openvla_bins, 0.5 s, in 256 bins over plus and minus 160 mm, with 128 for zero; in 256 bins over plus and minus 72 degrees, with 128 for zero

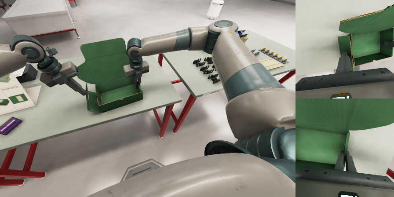R -66 -83 694, -4 53 85, 92 -32 24, 9. L -341 -32 567, 18 50 85, 90 -44 7, 0. Base. Camera 553, 0 -61 -79

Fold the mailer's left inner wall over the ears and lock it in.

129 128 128 128 128 128 17 163 125 148 126 114 138 80 128 128 128
